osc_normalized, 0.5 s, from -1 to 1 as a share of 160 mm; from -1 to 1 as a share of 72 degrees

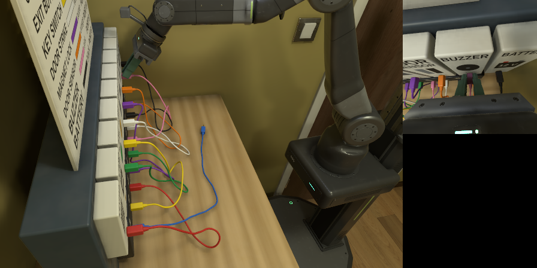R 715 -264 199, 58 -3 -81, -7 -100 -1, 13. Camera 746 486 643, -26 -69 -68, -96 29 7

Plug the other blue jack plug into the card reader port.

[-0.001, 0.008, 0.001, 0.000, 0.000, 0.000, 0.50]
